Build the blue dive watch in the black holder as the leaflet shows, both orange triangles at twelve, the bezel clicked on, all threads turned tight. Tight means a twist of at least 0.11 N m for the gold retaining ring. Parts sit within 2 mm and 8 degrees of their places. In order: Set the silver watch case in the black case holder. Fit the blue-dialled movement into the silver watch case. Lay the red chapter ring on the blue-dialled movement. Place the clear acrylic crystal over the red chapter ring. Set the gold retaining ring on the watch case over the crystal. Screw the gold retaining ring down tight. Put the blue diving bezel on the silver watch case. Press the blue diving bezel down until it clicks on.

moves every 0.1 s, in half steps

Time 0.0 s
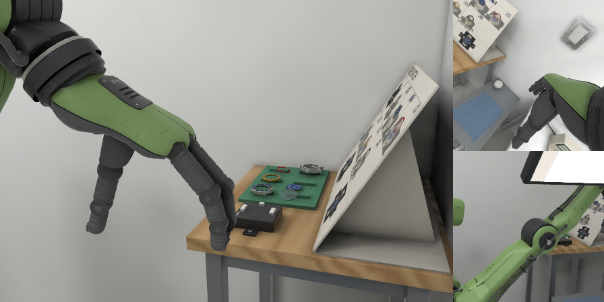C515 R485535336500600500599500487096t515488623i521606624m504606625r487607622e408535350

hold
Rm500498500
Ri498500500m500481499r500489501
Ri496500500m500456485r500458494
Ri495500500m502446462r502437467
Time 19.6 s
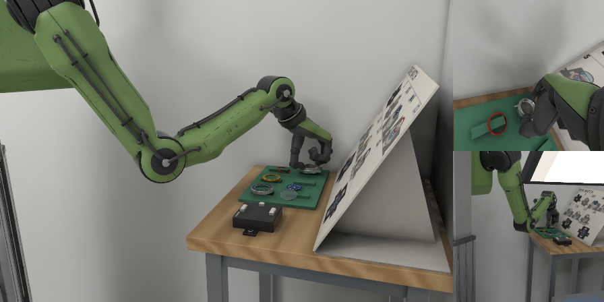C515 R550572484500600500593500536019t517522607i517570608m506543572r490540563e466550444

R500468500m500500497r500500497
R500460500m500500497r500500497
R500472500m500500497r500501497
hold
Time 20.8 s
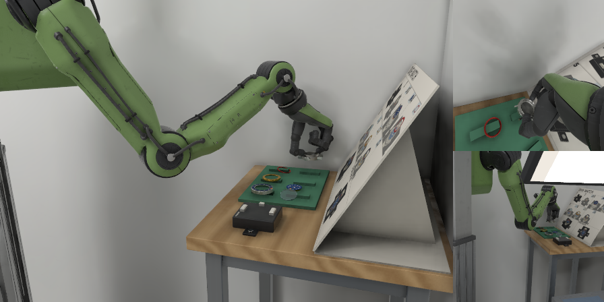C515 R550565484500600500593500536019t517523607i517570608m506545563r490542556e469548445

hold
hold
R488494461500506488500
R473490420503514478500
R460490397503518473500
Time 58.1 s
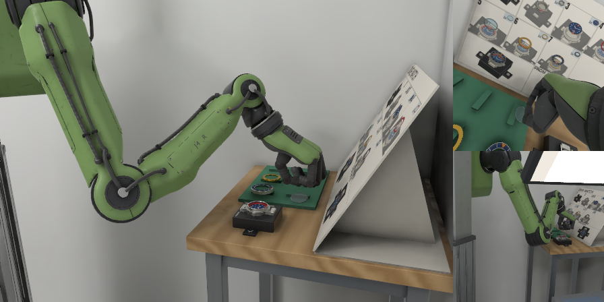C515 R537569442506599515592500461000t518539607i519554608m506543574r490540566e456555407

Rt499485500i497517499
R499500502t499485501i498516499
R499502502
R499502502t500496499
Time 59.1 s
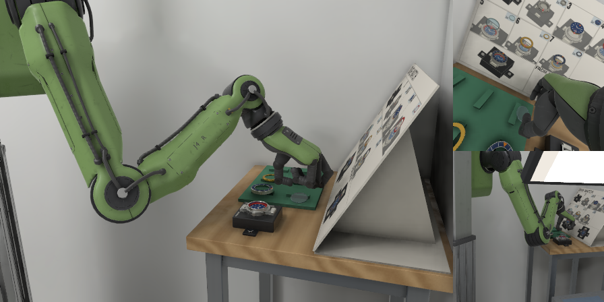C515 R537569442506599515593500462020t517522606i517571607m506543574r490540566e456555407

hold
R500502500
R494514501503502499500
R487526501504504501500
R490522501504504501500
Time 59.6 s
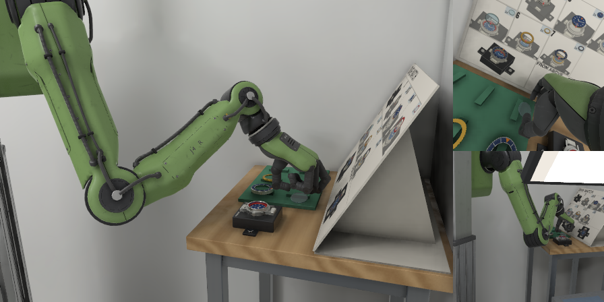C515 R535572443506598517592501461020t517522606i517571607m506543574r490540566e454556407

hold
hold
hold
hold
R502506501501502503500
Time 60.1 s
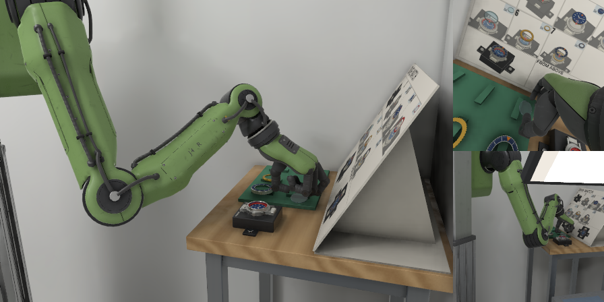C515 R535573443506598517592502460020t517522606i517571607m506543574r490540566e453556406

R503510502501506506500
R502512504
R502512504502502504500
hold
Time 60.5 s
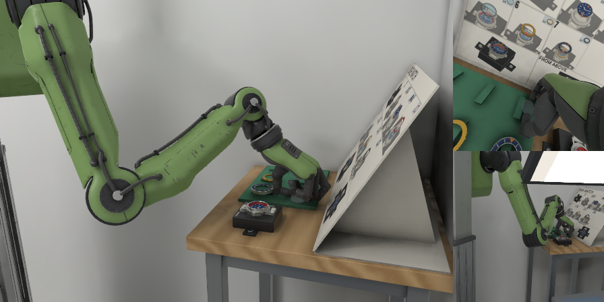C515 R536576443503598519591505458020t517522606i517571607m506543574r490540566e454556408

R500502500
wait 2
Rt500505500i500495500
hold
Ri500495500
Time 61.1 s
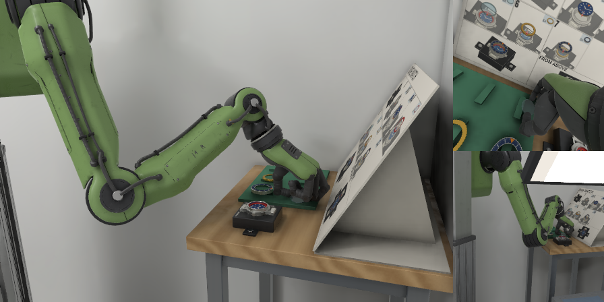C515 R536576443503598519591505458016t517525607i517569608m506543574r490540566e454557408

Rt500500499i500499499
Rt500502498i500497498m500500497r500501498
Rr500500497
R500496500500500500500t501504499i501496499m500500497r500500497
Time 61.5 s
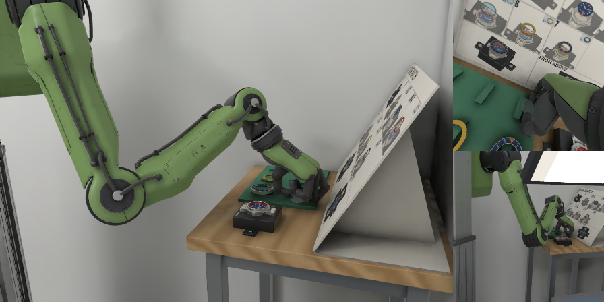C515 R536576443503598519591505458016t517525606i517568607m506543572r490540564e454557408

R499488497498500499500m500500497r500500497
R499474497m500500497r500500497
R498464499498502499500m500500497r500500497
R500466500
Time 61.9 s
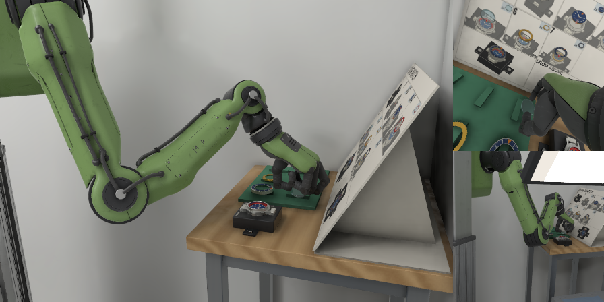C515 R536571443504598518590504457016t517525606i518568608m506543568r490540560e455556408

R500482500m500500497r500501498
hold
hold
R472476477495504497500m500501499r500501499
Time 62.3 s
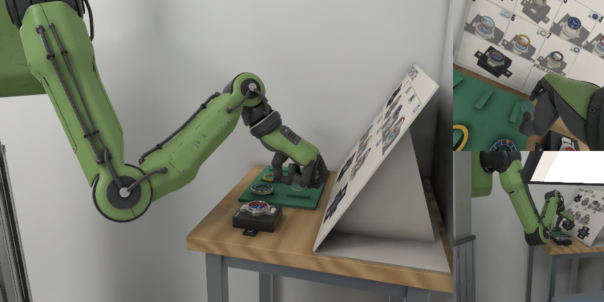C515 R536569443504598517590504457016t517525606i518568608m506544565r490541558e457555408

R444458451491508496500
R423464435485510497500
R419486434486510500500
R426504442488510504500
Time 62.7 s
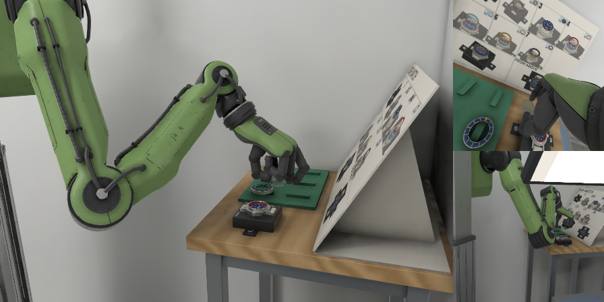C515 R522563431507599509587498451016t517525606i518568608m506544565r490542557e450552394

R438516452489508505500
R462526470
R483532486
R498522496501500503500
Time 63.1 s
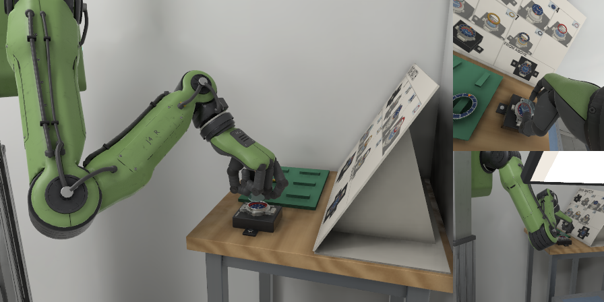C515 R513567424505600504586497448016t517525606i518568608m506544565r490542557e442549384

R500510500
hold
hold
hold
hold
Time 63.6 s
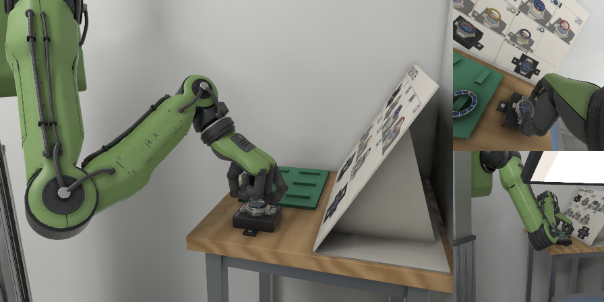C515 R513569424504600504586498448016t517525606i518568608m506544565r490542557e442549384

hold
R501502503501498498500
R501506503501496498500
R499506502
R500506500
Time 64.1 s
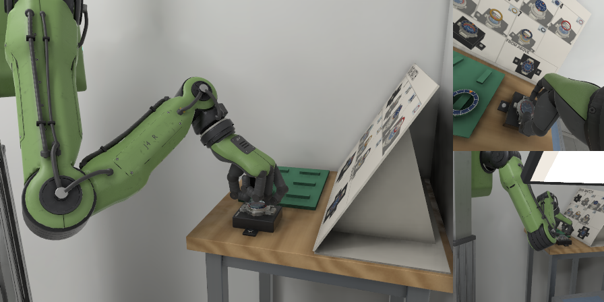C515 R513569424505600505586498450016t517525606i518568608m506544565r490542557e441549384

R500504500
R498502499
R497498498
hold
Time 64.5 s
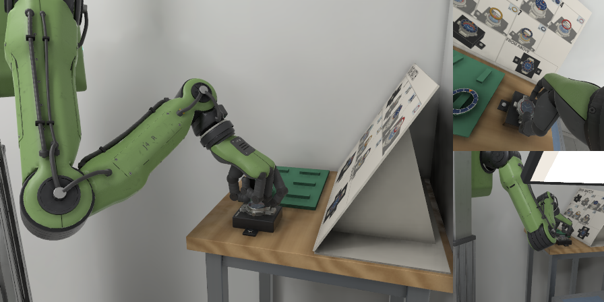C515 R513570424505600505586498450016t517525606i518568608m506544565r490542557e441549383

hold
R500500500
Rt499502499i500497499
Rt500501500i500499500
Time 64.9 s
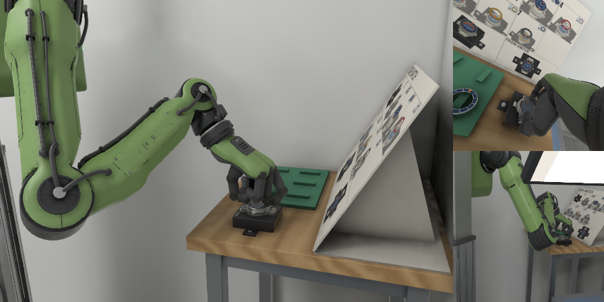C515 R513570424505600504586498450016t517525606i517568608m506544565r490542557e441549383

R500500500t500499500i500501500
Rt500497500i500502500
Ri500503500
Rm500499504r500499504
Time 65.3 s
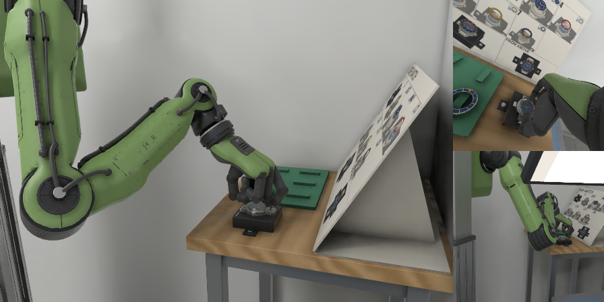C515 R513570424505600505586498450020t517523606i517570608m506544565r490542557e441549383

R499498502m500500506r500499505
R495484504i499500500m500499507r500499506
R489468505499500497500t499500500m500500505r500499505
R482464510m500500503
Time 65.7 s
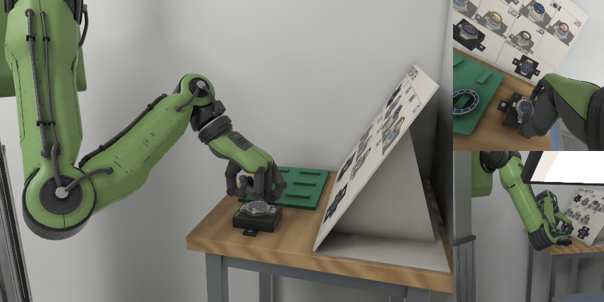C515 R512567424506600504586497450020t517522607i517571608m506543572r490540564e442549384

R480468513500500500500
R486482510m500500501
R495494504
hold
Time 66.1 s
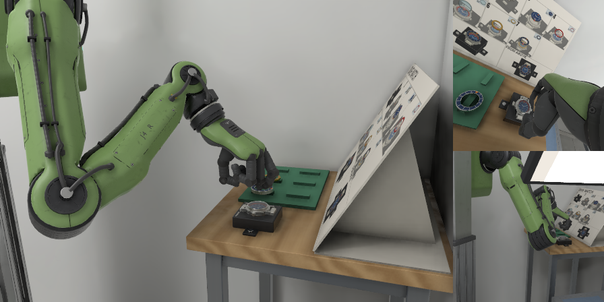C515 R509562426506600505586497450020t516522606i517571608m506544574r490540566e443549385

R500500500500500500500
hold
hold
R513498528499484502500t500496500i500504500
R524496554499468502500
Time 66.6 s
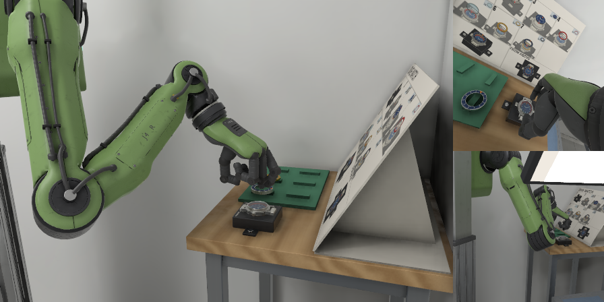C515 R511562429505600505590498456024t516520607i517573608m506544574r490540566e443551387

R529494569499460502500
R529494572499460502500
R528494574499460502500
R527496573499460502500
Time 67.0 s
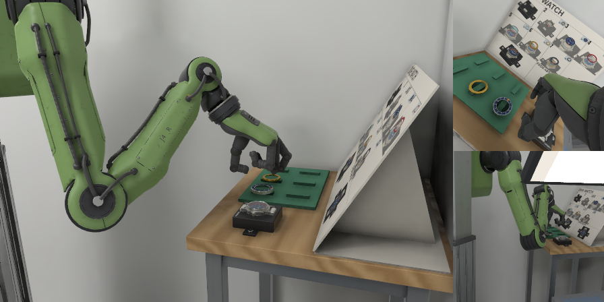C515 R517561444502600505599499484026t517518607i517575608m506544574r490540566e447557404

R525496574497460501500
R524496576497460501500
R523496578497460501500
R522498579496460499500
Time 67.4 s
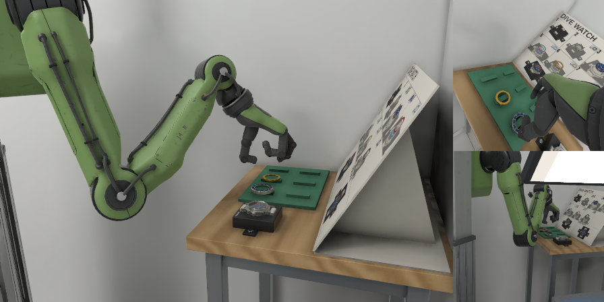C515 R522560459500600502599500513026t517518607i517575608m506544574r490540566e451560422

R522506576496462499500
R519516570496466499500
R511526548498476499500
R504532527500488500500
